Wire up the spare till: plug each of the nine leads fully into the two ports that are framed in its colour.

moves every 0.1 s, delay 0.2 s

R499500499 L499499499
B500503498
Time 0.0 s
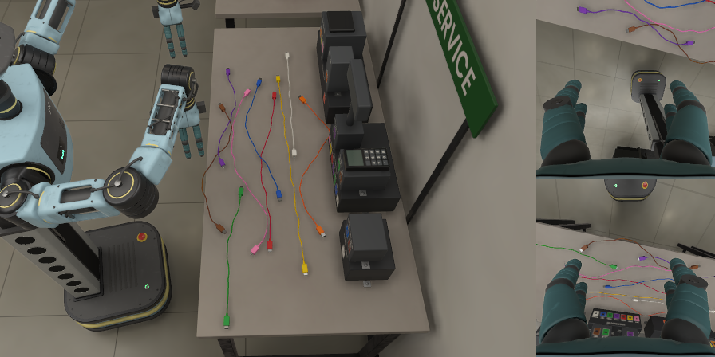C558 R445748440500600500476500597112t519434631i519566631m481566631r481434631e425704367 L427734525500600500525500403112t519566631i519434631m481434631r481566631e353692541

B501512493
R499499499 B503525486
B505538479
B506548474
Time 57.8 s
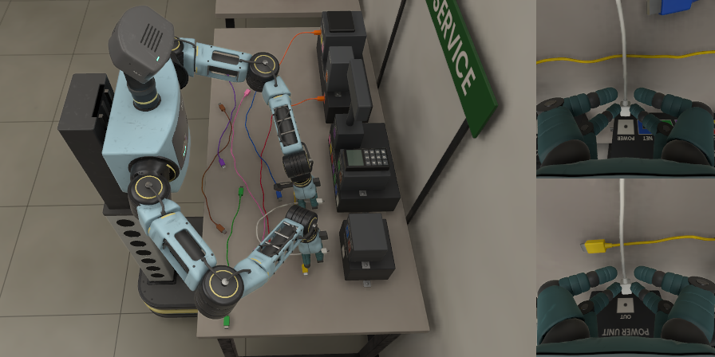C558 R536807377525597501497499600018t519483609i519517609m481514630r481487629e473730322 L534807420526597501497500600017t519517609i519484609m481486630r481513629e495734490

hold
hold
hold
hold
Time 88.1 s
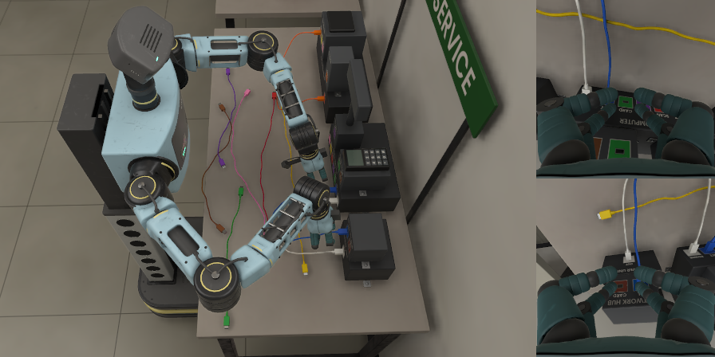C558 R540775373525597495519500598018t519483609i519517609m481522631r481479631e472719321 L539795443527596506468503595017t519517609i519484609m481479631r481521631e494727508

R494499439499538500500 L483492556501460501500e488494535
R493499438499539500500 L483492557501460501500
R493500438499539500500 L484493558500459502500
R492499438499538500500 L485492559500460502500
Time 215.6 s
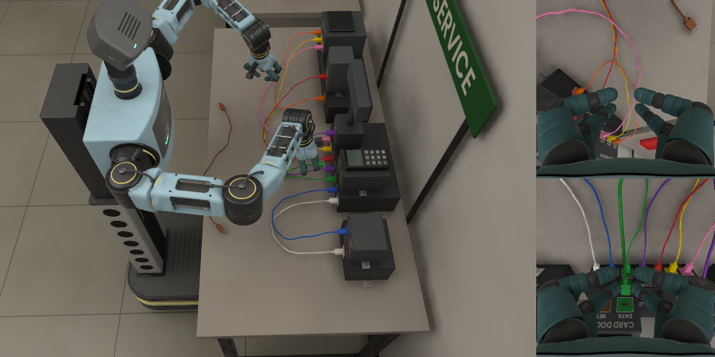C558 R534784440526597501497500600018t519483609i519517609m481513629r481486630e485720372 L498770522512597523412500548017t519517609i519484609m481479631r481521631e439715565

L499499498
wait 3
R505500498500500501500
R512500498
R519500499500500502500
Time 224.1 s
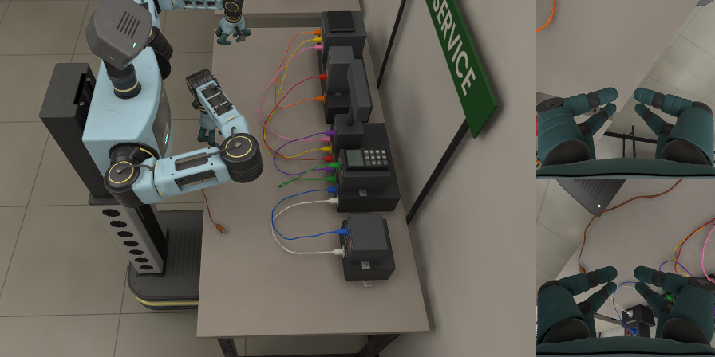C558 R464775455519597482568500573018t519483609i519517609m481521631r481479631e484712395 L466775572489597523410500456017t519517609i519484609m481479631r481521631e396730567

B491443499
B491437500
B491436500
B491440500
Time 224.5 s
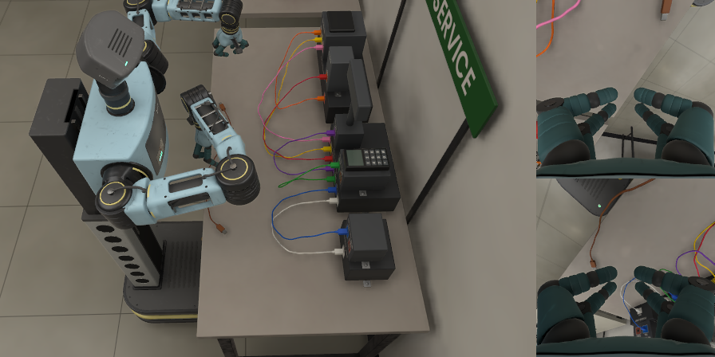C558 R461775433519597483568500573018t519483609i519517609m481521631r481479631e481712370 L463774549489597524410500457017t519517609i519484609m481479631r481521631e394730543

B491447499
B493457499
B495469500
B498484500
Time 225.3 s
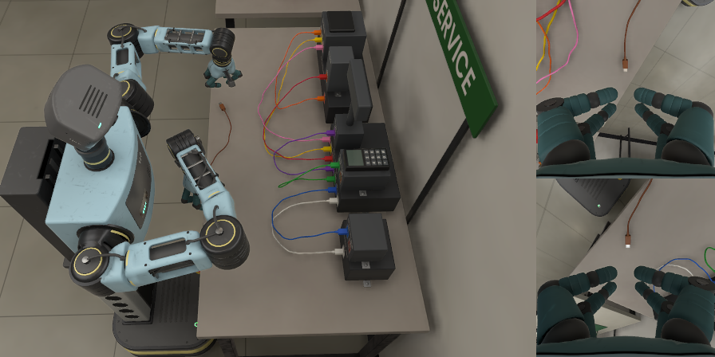C558 R458775403519597483568500573018t519483609i519517609m481521631r481479631e478712344 L460775519489596524410500457017t519517609i519484609m481479631r481521631e391730516

hold
hold
hold
hold
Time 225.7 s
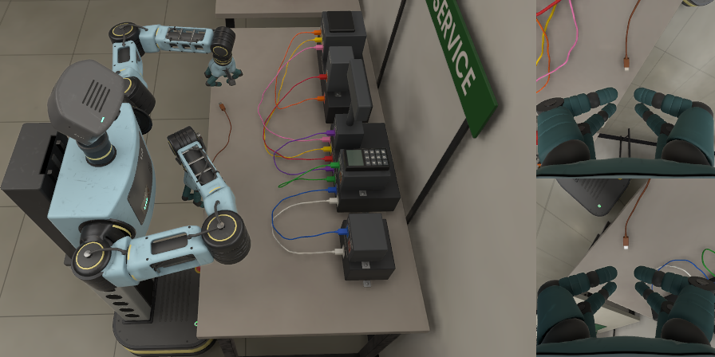C558 R458775403519597482568500573018t519483609i519517609m481521631r481479631e478712343 L460775520489597524410500457017t519517609i519484609m481479631r481521631e391730516

hold
hold
hold
R499507498 L499506498
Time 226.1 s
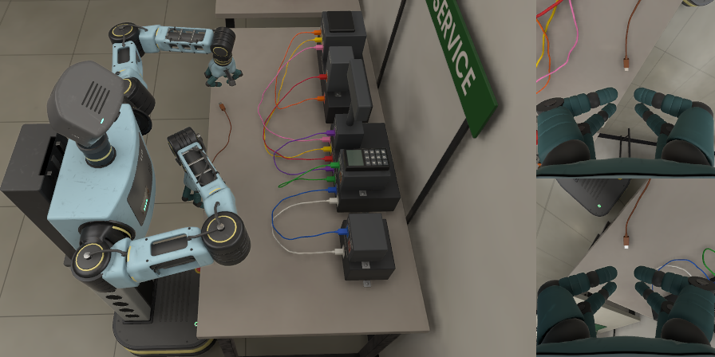C558 R458775404519597482568500573018t519483609i519517609m481521631r481479631e478712344 L460775520489597523410500457017t519517609i519484609m481479631r481521631e391730516

R499516499 L499515499
R499529500 L498528500
R499538500 L498537500
R499544499 L498542499
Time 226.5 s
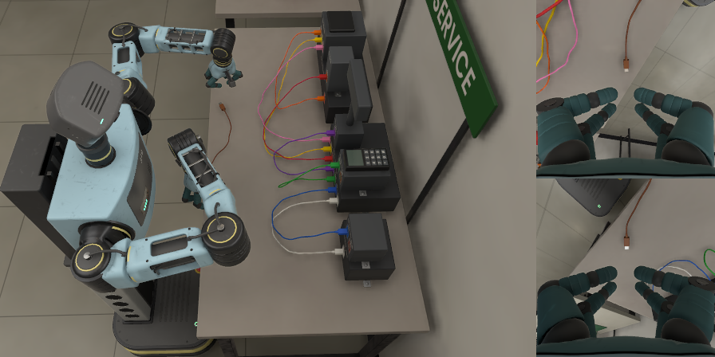C558 R458778403519597482568500573018t519483609i519517609m481521631r481479631e478714344 L460778520489597524410500457017t519517609i519484609m481479631r481521631e390730516

R499543499 L499541498
R499535499 L498533498e502503500
R498525499 L498523499e502503500
R499513499 L498512499
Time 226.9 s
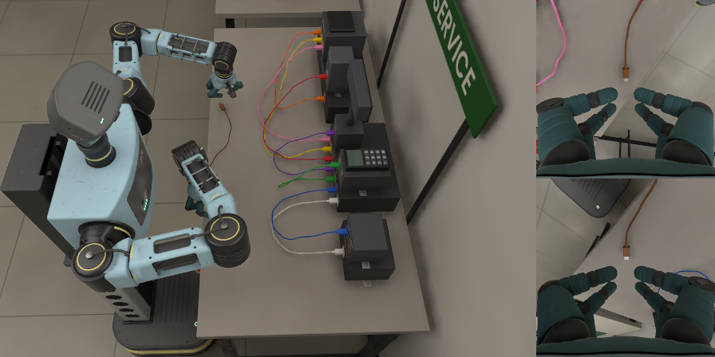C558 R458792404519597482569500573018t519483609i519517609m481521631r481479631e478721346 L460792520488596524410500457017t519517609i519484609m481479631r481521631e391729517

hold
hold
hold
R499510499 L500509499500499500500
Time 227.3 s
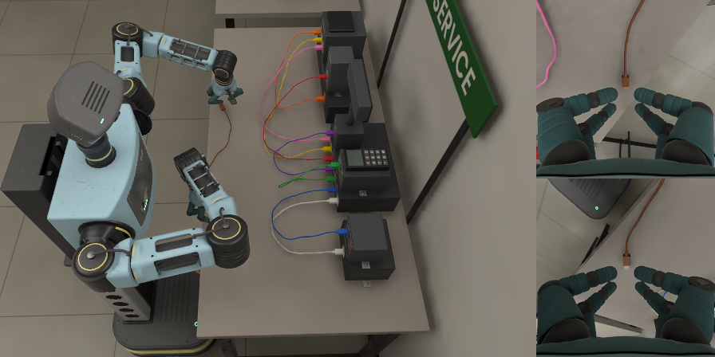C558 R458797404519597482568500573018t519483609i519517609m481521631r481479631e478723347 L459797520489597524410500457017t519517609i519484609m481479631r481521631e391730516

R500520499 L500520499500498500500
R500530500500499500500 L500530499500497500500
R500533500 L500533499
R500531500 L500531499500498499500
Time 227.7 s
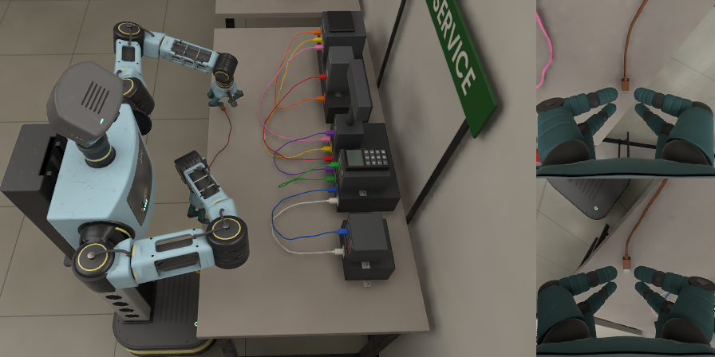C558 R458803404519597482568500573018t519483609i519517609m481521631r481479631e478726347 L460803520488596523411500455017t519517609i519484609m481479631r481521631e393729517

R499527499e498510505 L499526499
R499520498 L499519498e511496502
R499514499 L498513499e509494502
R499508499501500500500 L499507499
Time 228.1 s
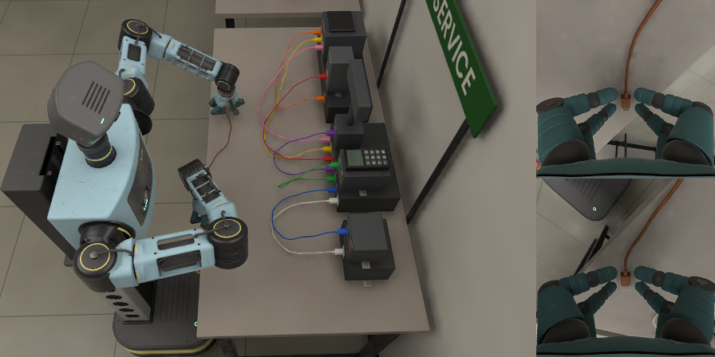C558 R458813404519596482568500573018t519483609i519517609m481521631r481479631e477730349 L460812520488597523412500453017t519517609i519484609m481479631r481521631e397728518

hold
hold
hold
hold
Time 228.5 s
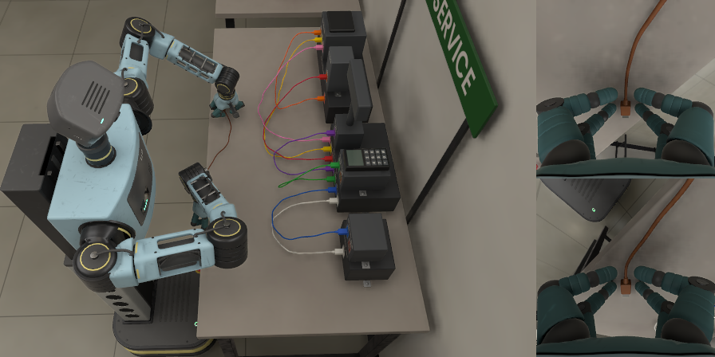C558 R458815404519597483568500573018t519483609i519517609m481521631r481479631e477731350 L460814520488597523412500453017t519517609i519484609m481479631r481521631e399727518

Rm500491499r500510499
Rm500485495r500515495
Rm500485495r500515495
Rm500486494r500514494
Rm500486494r500514494
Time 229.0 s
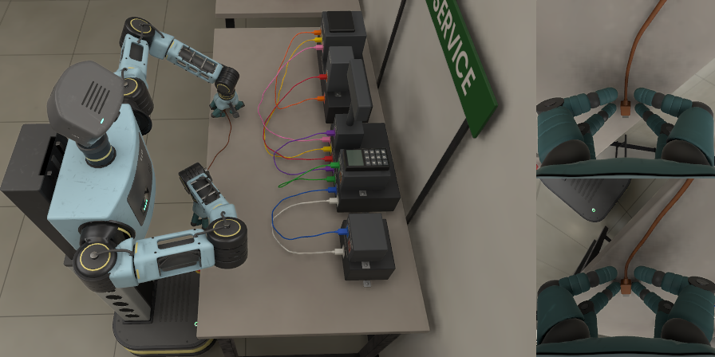C558 R458815404519597483568500574018t519483609i519517609m481514630r481486630e477731350 L460814520488597523411500453017t519517609i519484609m481479631r481521631e398727518

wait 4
Lm500509500r500491500
Lm500515495r500485495
Lm500515495r500485495
Lm500514494r500485494
Lm500514494r500486494
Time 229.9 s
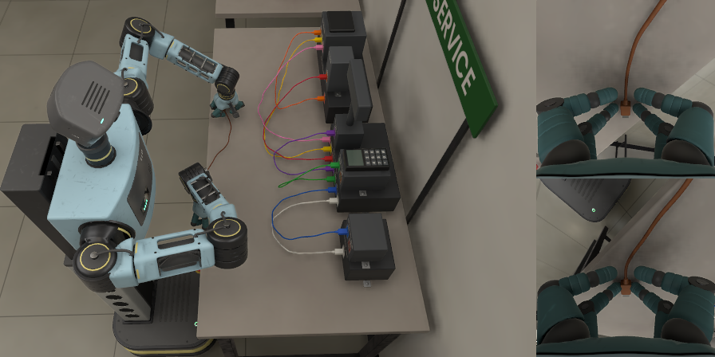C558 R458815404519597483568500573018t519483609i519517609m481514629r481487630e477731350 L460814520488597523411500453017t519517609i519484609m481486630r481514630e398727518

hold
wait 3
R499493499 L499490498
R499486499 L500480497500502500500
R502476498500498500500 L502465493500506500500
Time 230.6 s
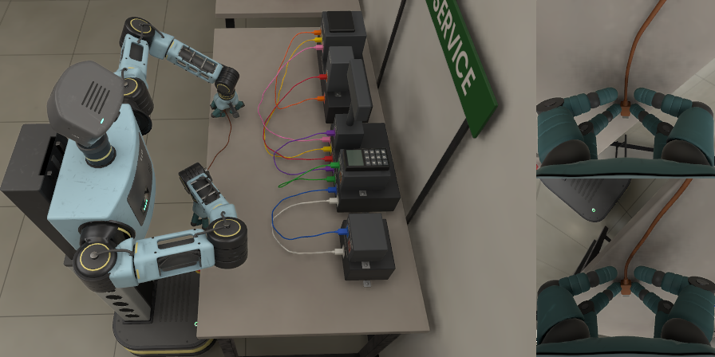C558 R458815404519597483568500574018t519483609i519517609m481514629r481487630e477731349 L460814520488597523411500453017t519517609i519484609m481486629r481513630e398727518

R505469496500497500500 L505454487500512500500
R510461493500494500500 L509442480500519500500
R515454490500491500500 L513436473500526500500e494501499
R519449488500488500500 L519436466500531501500e505501502
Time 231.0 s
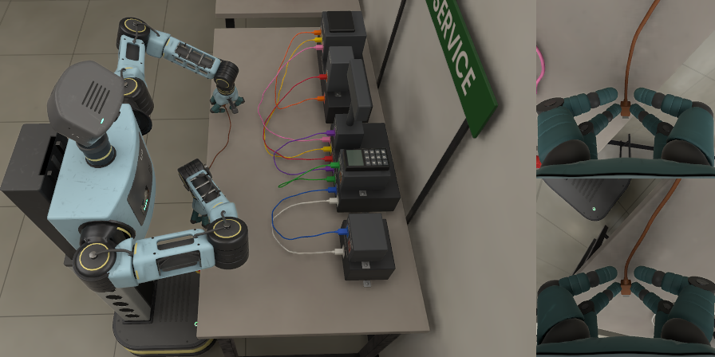C558 R459807403519597483566500575018t519483609i519517609m481514629r481487630e478726346 L461803518491597524408501461017t519517609i519484609m481486629r481513630e394727517

R523447486500487500500 L524441459501533501500
R529449484500486500500 L531453450501534501500
R535454482499486500500 L536467443500534500500
R543463478499486499500e496477462 L541481438500534500500
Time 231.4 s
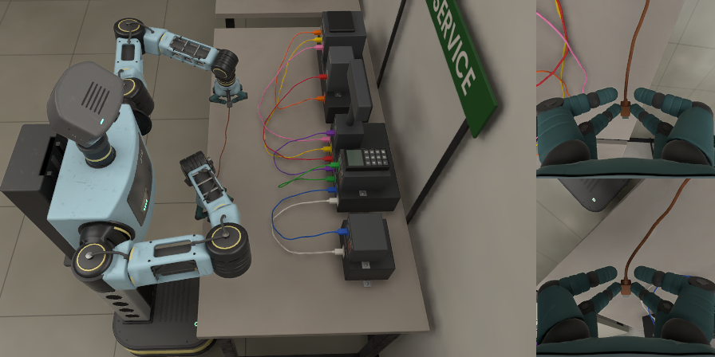C558 R466790400521597487555499583018t519483609i519517609m481514629r481487630e479716335 L468782506499597526400500495017t519517609i519484609m481486629r481513630e398726518

R548472476499486499500 L543491436500534500500
R552481474500486499500 L544497436500535500500
R553489474500486500500 L544499435499535500500e565484486
R555494473500486500500 L544500435499535500500e564483480
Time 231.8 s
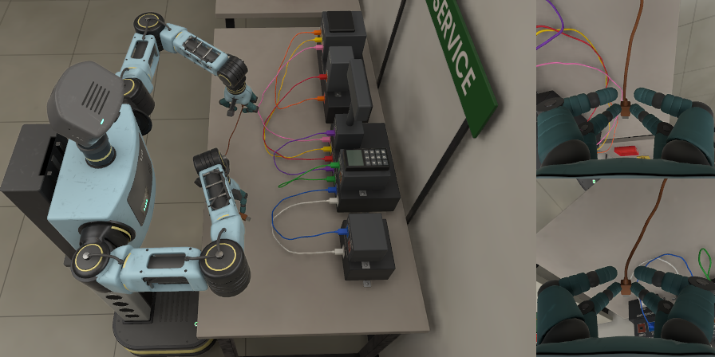C558 R481777393523597490540500591018t519483609i519517609m481514629r481487630e477710322 L482775486509596525406500534017t519517609i519484609m481486629r481513630e419721518

R555498473500486499500 L545500436499535500500
R555500473500486499500 L545501437499535500500
R555501473500486499500 L546501437499535499500
R555503474500486499500e496505486 L547501437499535499500
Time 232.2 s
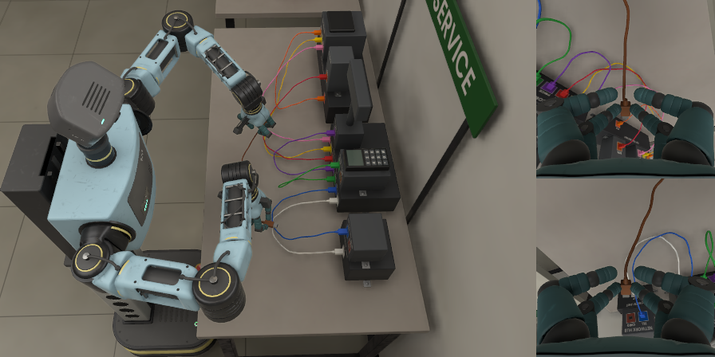C558 R500776384524597494525499597018t519483609i519517609m481514629r481487630e475711311 L498775465517597519428499569017t519517609i519484609m481486629r481513630e441716510

R555505474500486499500 L547501438499536499500
R552507477500487499500 L549503440499535499500
R548509480500488499500 L549506444499534499500
R540513487500491499500 L547511454499528499500
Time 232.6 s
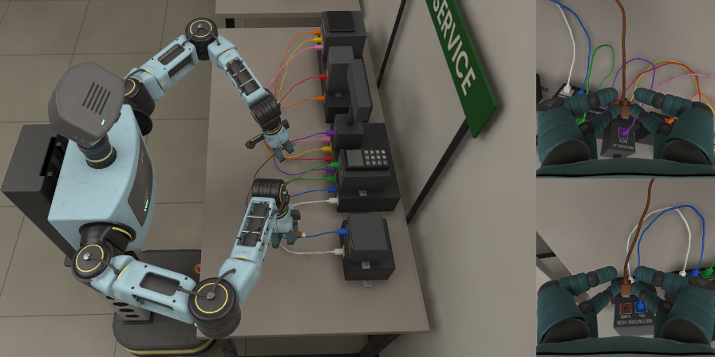C558 R519777375525597498508499600018t519483609i519517609m481514629r481487630e474713307 L514776444523597511461499592017t519517609i519484609m481486629r481513630e457715497

R532516492500493499500 L542516467499522499500
R521515497 L532518482499514498500e517508474
R513512500 L522516493499508498500e510507484
R506507501 L512510499
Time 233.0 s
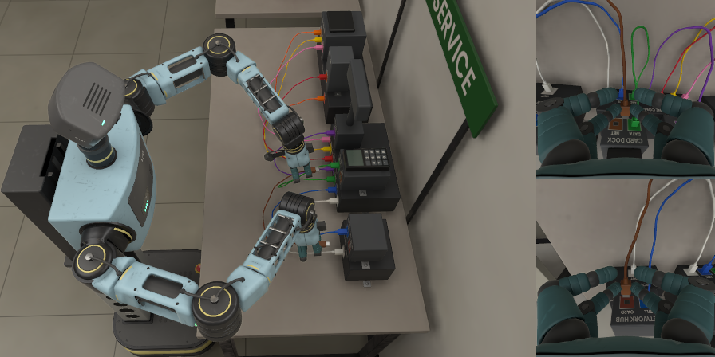C558 R533781370525597501498499600018t519483609i519517609m481514629r481487630e475717308 L530780429524597502492500600017t519517609i519484609m481486629r481513630e467718484

hold
hold
L499500500
hold
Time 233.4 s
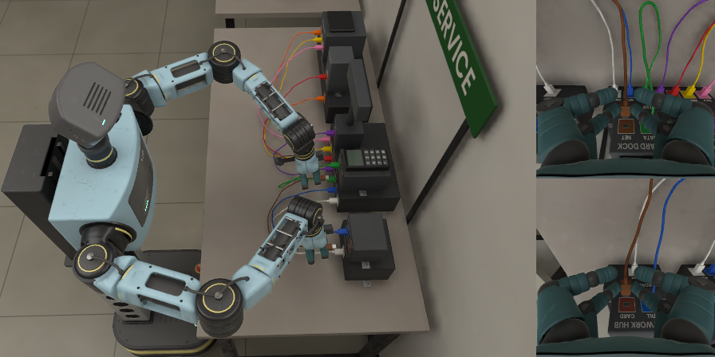C558 R536784370525597501497499600018t519483609i519517609m481514629r481487630e476718310 L535783428525597501496500600017t519517609i519484609m481486629r481513630e468719483

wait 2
R499499501
hold
R499499501
hold
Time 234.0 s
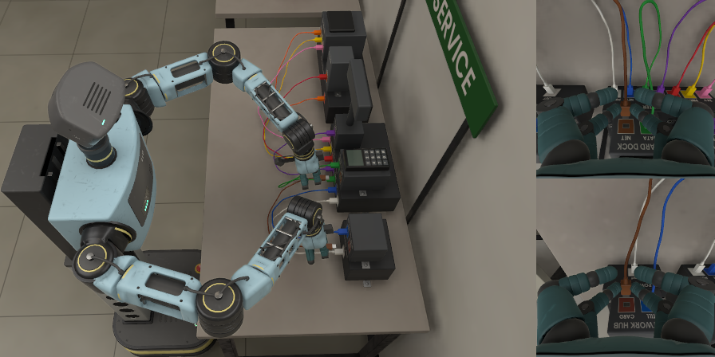C558 R536784371525597501497499600018t519483609i519517609m481514629r481487630e476718310 L535784428526597501496500600017t519517609i519484609m481486629r481513630e468719483

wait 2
R504499500 L505500501499500499500
R510499500499500500500 L511500501
R516500501499501501500 L517501502498499499500
R518500501 L519501502498499499500
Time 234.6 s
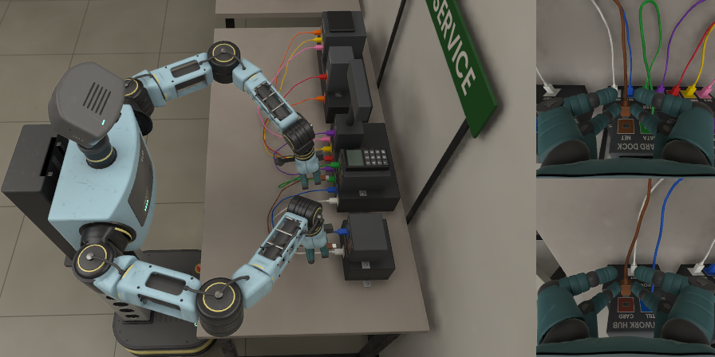C558 R536784371525597501497499600018t519483609i519517609m481514629r481487630e476718310 L535784428526597500496500600017t519517609i519484609m481486629r481513630e468719483

R516500501 L516501502
R511499500 L512500500
R507499500 L507499500
R504499500 L504498500
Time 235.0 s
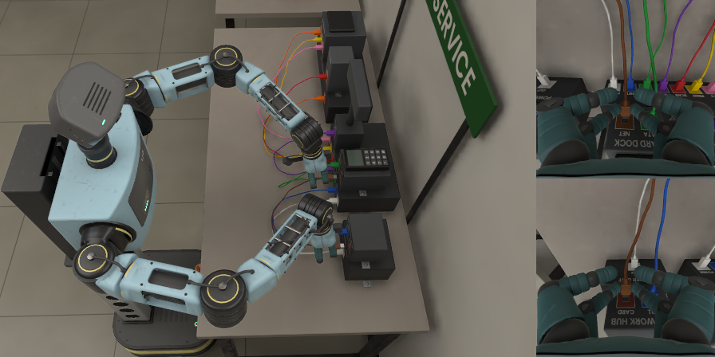C558 R543784371524597500498500600018t519483609i519517609m481514629r481487630e477720316 L542784429527596498495503600017t519517609i519484609m481486629r481513630e470720479

R503499500 L503499500500500499500
R503499500 L503499500
hold
R501500500
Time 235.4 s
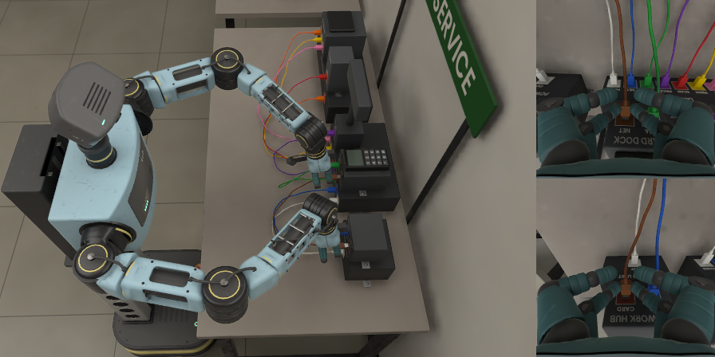C558 R545784371524597500498500600018t519483609i519517609m481514629r481487630e478720317 L544784429527596498495503600017t519517609i519484609m481486629r481513630e470721478

L501500500
hold
hold
hold
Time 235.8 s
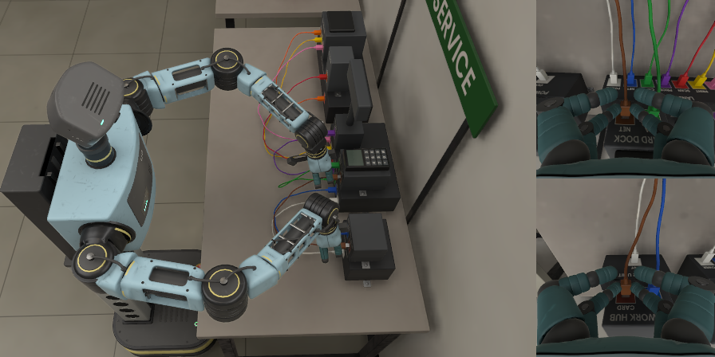C558 R545784371524597500498500600018t519483609i519517609m481514629r481487630e478720318 L544784429527596498496503600017t519517609i519484609m481486629r481513630e470721478

hold
hold
R500500499
hold
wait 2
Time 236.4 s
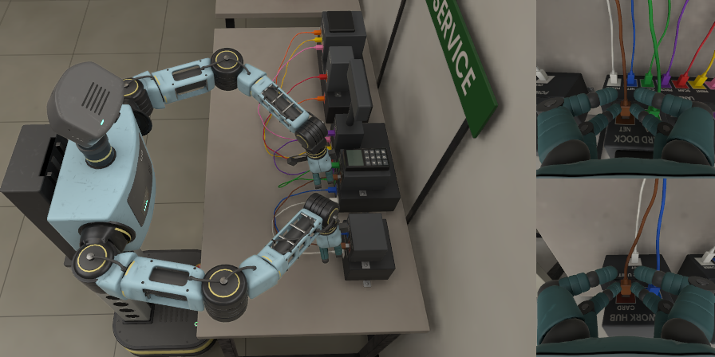C558 R546784371525597500498500600018t519483609i519517609m481514629r481487630e478720318 L544784429527596498496503600017t519517609i519484609m481486629r481513630e470721478

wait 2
R502500500 L503500500
R504500500 L505501500
R505501500 L506501501
R505501500 L507502501
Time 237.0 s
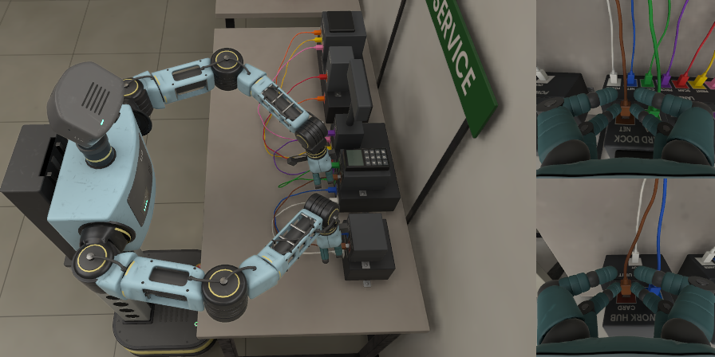C558 R546784371525597500498500600018t519483609i519517609m481514629r481487630e478721318 L544784429527596498496503600017t519517609i519484609m481486629r481513630e471721478

R506502500 L507502501
R506502500 L507502501
R507502500 L507502501
R507502500 L508503501
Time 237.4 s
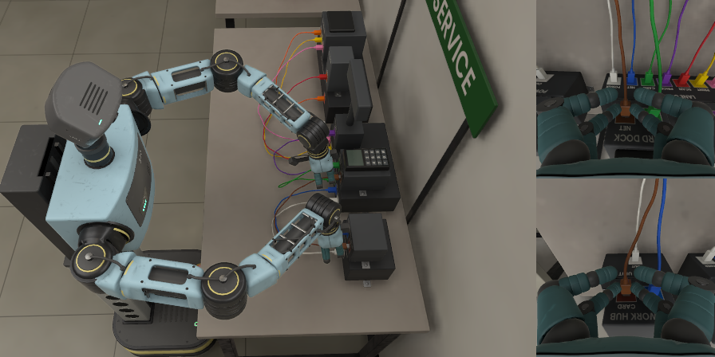C558 R547784371525597500498500600018t519483609i519517609m481514629r481487630e478721319 L545784429527596498496503600017t519517609i519484609m481487629r481513629e471721476

R507502500 L509503501
R508503500 L510503501
R509503500 L510503501
R510503500 L511504501
